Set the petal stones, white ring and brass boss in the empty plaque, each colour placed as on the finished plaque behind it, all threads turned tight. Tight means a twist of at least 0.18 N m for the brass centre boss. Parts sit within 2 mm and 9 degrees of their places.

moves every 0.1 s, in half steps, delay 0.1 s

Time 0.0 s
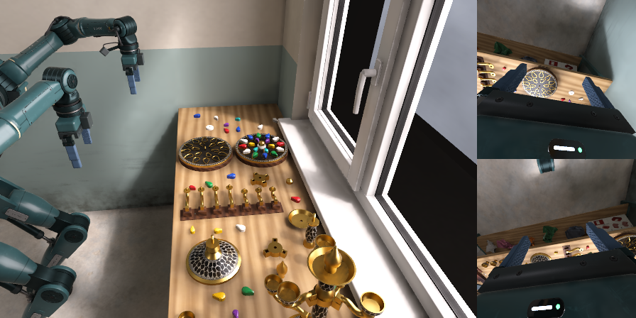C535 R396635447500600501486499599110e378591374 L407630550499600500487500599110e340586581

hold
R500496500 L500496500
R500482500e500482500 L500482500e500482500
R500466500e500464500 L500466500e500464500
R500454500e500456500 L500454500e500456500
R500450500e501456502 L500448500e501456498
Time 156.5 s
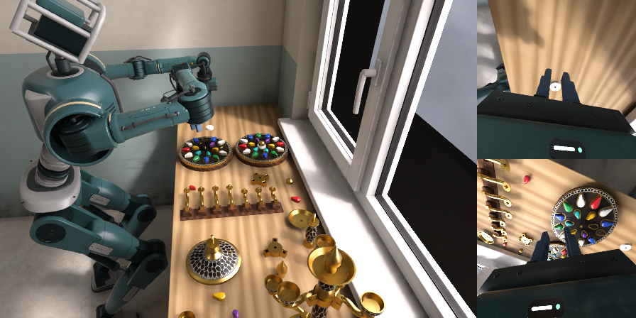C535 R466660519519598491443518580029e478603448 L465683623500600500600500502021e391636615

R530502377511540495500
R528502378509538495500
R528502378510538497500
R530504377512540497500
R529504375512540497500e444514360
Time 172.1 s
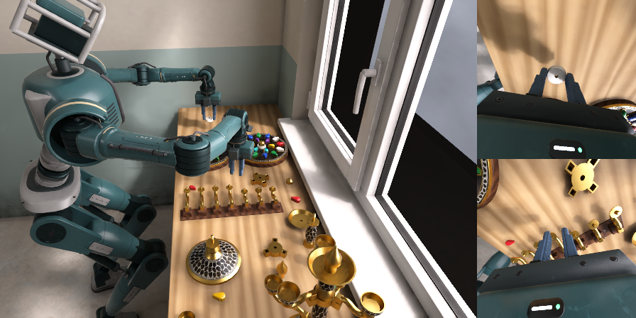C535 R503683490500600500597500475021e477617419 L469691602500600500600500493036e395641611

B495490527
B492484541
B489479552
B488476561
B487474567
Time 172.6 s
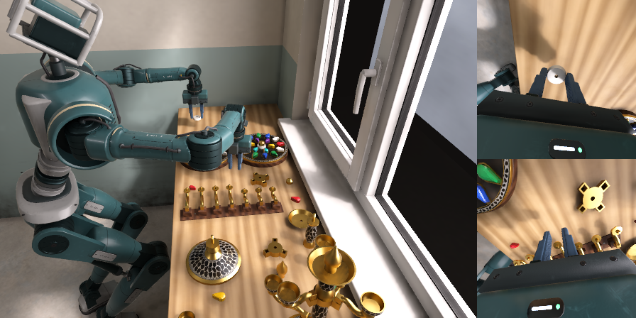C535 R500683501500600500600500491021e487617427 L448691607500600500600500509036e374641603

B486472572
B486472571
B487472571
B488475564
B489478558
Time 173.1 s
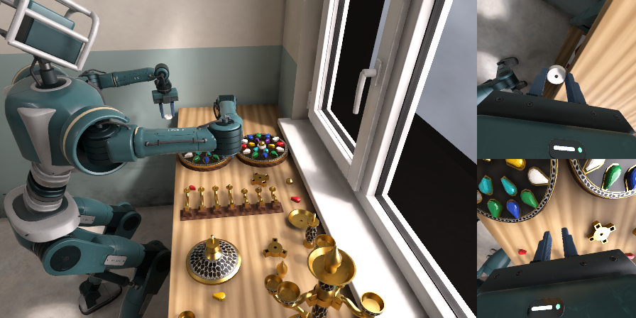C535 R492683519500600500598500518021e498617444 L414691607500600500593500535036e343641583

B491482547
B493486535
B496492521
hold
hold
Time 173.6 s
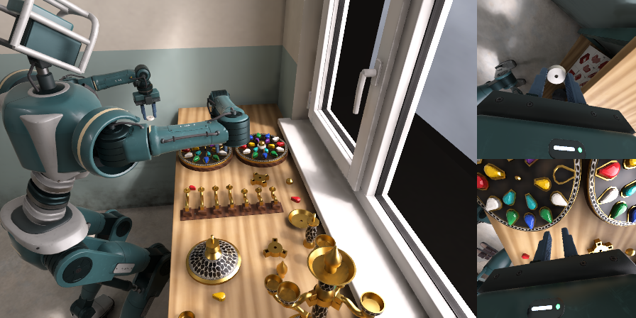C535 R487683525500600500596500530021e502617452 L399691604500600500589500546036e331641572

hold
hold
hold
R509500493500500500513
R519500486500498500500
R535500476500494500500
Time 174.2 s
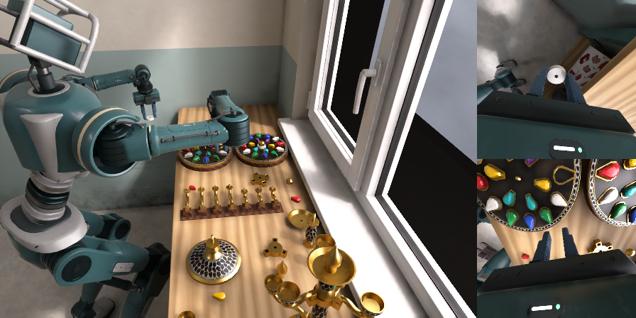C535 R488683524500600500596500529032e502617450 L399691604500600500589500546036e332641572

R550500463500488500500
R567500450500478500500
R581500442500468500500
R592500434500460500500
R596500429500456500500
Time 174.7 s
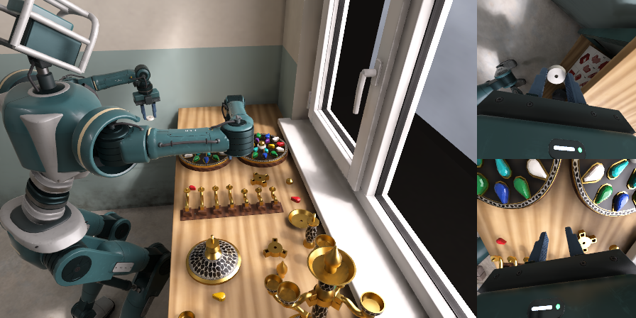C535 R506683512500600501588499548034e505617435 L399691604500600500589500546036e332641572

R600498428500454500500
R602498427500452500500
R602500427500452500500e499496461
R601502425500454500500e497496468
R600504428499454498500e498500480
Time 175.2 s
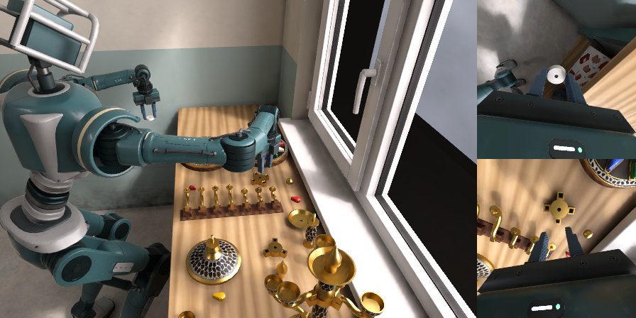C535 R534683492500600501559499581034e505617422 L399691604500600500589500546036e332641572

R593516432498456499500
R576534445498464501500
R556548463500476500500
R536548479
R518538489499496498500
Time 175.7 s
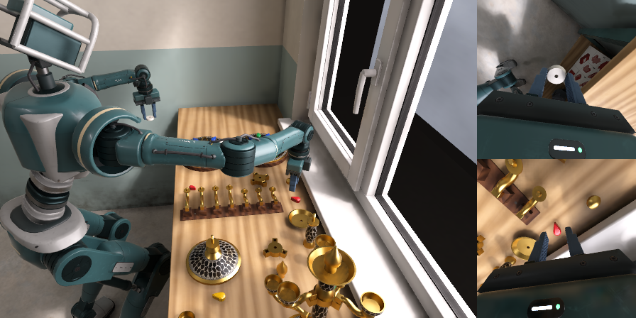C535 R555691477500600501531499595034e505621423 L399691604500600500589500546036e332641572

R509524495
R506514498
hold
R500502500
hold
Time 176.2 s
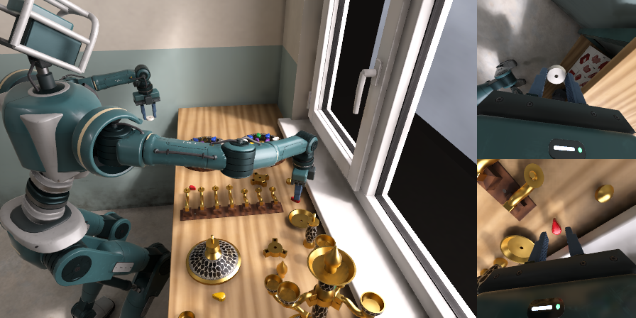C535 R557696476500600501530499595034e505623424 L399691604500600500589500546036e332641572

hold
R498510501
R496518501502502499500
R499522502
R500518500500502500500
R500514500
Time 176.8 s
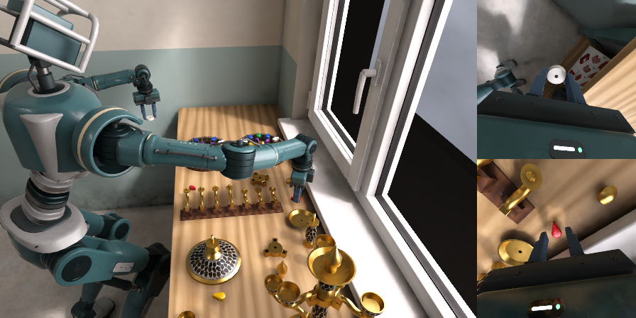C535 R557700476500600501531499595034e505624425 L399691604500600500589500546036e332641572

R500508500
hold
hold
R500500500500500500477
hold
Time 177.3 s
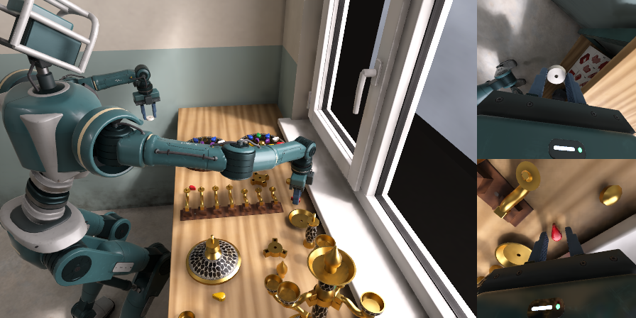C535 R557702476500600501532499595033e505625425 L399691604500600500589500546036e332641572

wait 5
R500500500500500500490
hold
hold
hold
hold
R500490500
R500476500
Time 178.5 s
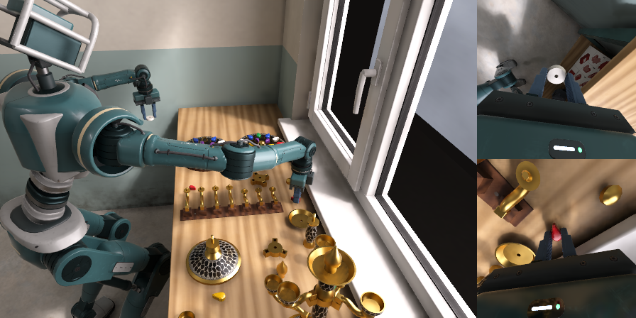C535 R557701476500600501532499595019e505624425 L399691604500600500589500546036e332641572

R495456505500504500500
R489442513500510500500
R471444535500530500500
R449458556500552500500
R439478569501572502500
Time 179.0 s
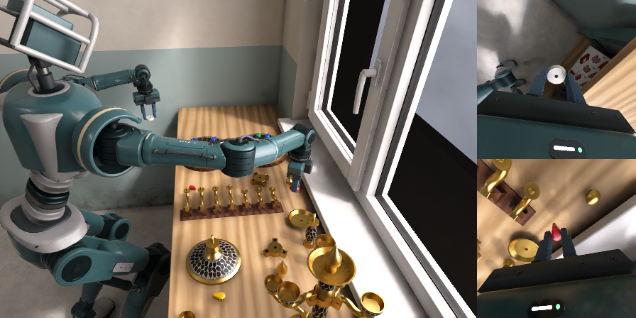C535 R552689482501600501547499588019e505620424 L399691604500600500589500546036e332641572

R434492575501588502500e503490532
R433500577500594500500
R431500578500596500500
R431500578501594502500
R431500578501594502500
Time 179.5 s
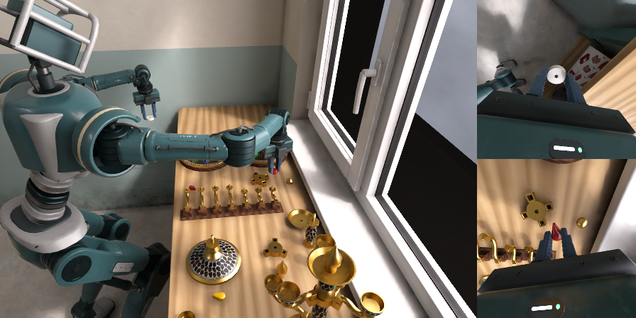C535 R533687502500600501597499525019e505618434 L399691604500600500589500546036e332641572

R431500578500594500500
R433500577500596500500
R432500575500594500500e487494564 Le500502500
R432500575500594500500
R433498577502596499500
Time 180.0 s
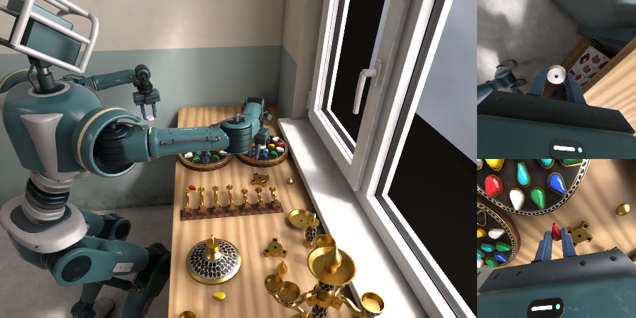C535 R514687524500600501581500441019e502618452 L399691604500600500589500546036e332641572

R434498577502592499500
R434500575500582500500
R437502570500570500500
R447506555502544499500
R458510541502522499500
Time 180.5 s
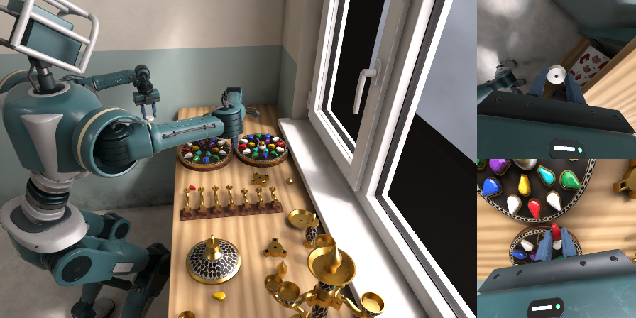C535 R496687543500600501519501402019e494619470 L399691604500600500589500546036e332641572

R472514527
R483514513501502502500
R493508504
R496504501500500500500
hold
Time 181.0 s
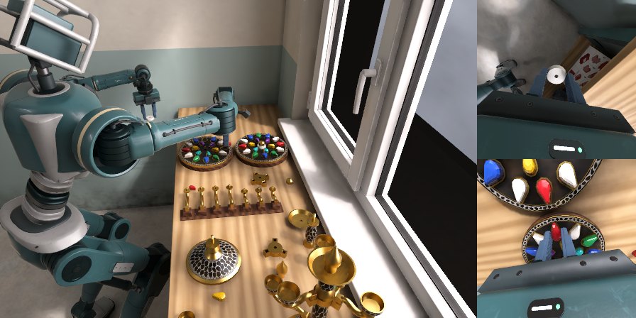C535 R490690548500600501513501401019e492621473 L399691604500600500589500546036e332641572

hold
hold
R496506501
R492514500
R490520501
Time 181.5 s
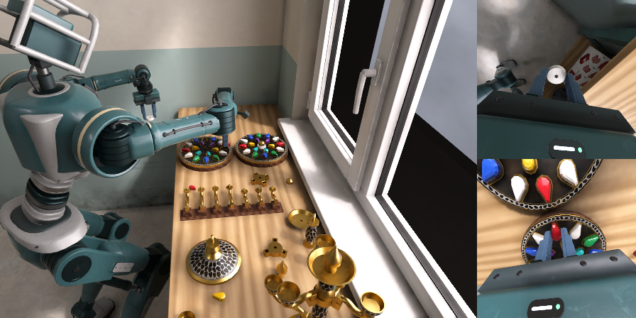C535 R489692548500600501513501401019e491622474 L399691604500600500589500546036e332641572

R490520501
R494514502
R498508501
R498506501
R498504501
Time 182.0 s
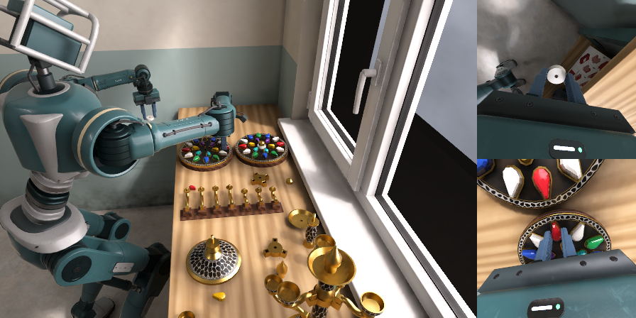C535 R488695549500600501513501401019e491623474 L399691604500600500589500546036e332641572

hold
hold
R500500500
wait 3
R500500500500500500510
R500500500500500500507
hold
hold
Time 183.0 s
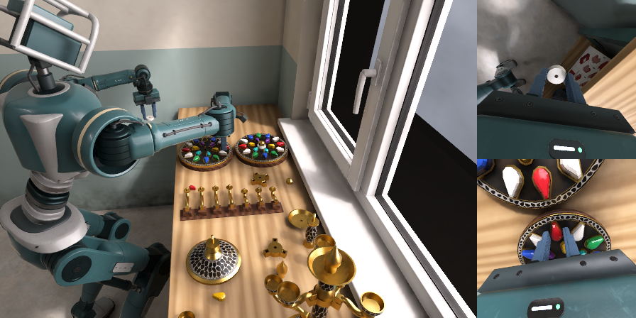C535 R488695549500600501513501401026e491623474 L399691604500600500589500546036e332641572

R500496500
R500488500
R498474501500500500519
R498452501
R501430502
R502410499498494501500
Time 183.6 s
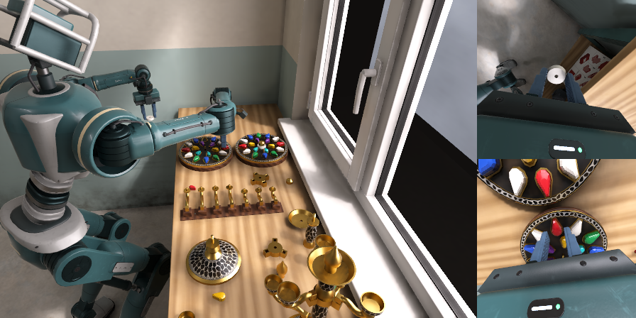C535 R488687549500600501513501401039e492618474 L399691604500600500589500546036e332641572

R504398493498488499500
R512396476496484499500
R526414451496478499500
R540450420496472501500
R550482398494470502500
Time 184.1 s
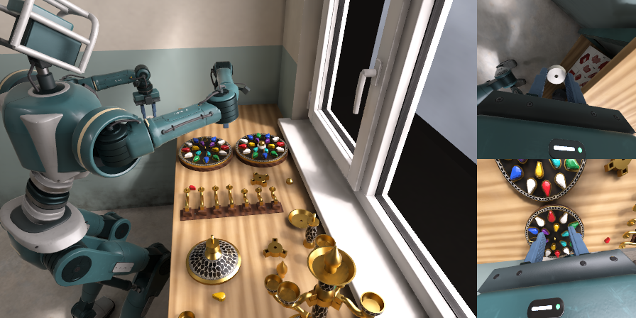C535 R492662541501600499528498404045e497607464 L399691604500600500589500546036e332641572

R554496391494468500500
R552500392494468500500
R554500389494468502500
R554500391494468502500
R554500391492468502500
